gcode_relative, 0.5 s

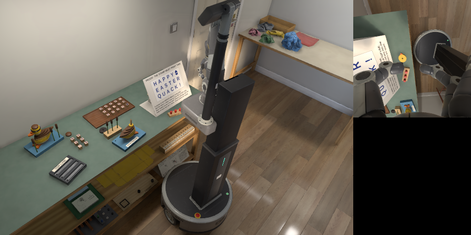R 335 -226 1076, 0 0 -100, -100 0 0, 33, tips 0 -30 158, 30 124 157, 0 27 160, -30 124 157. Base. Camera -805 1063 2202, 55 -50 -67, -62 -78 8

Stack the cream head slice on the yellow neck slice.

G91 G1 X13.4 Y10.3 Z3.0 A0.5 B0.0 C4.5 S41.6
M100 (thumb) 0.0 -3.7 0.0
M100 (middle) 0.0 4.9 0.1
